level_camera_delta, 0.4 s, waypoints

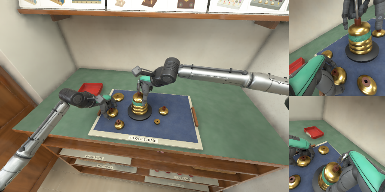R -15 364 395, -27 96 -8, -30 0 95, 57, tips 15 -3 125, 15 94 126, 6 44 74, -10 40 66, -21 39 60. L -161 455 370, 24 97 -7, -29 0 -96, 34, tips 14 -14 124, 16 -80 125, 6 -45 63, -10 -43 56, -22 -42 51. Base. Camera 483, 0 68 74, 100 -1 0

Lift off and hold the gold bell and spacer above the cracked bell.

R496502499500500500497t500503500i500498500m500500500r500501500l500499500 L500501500500500500485t502484498i501516498m500500500r500500500l501501501 B500500500
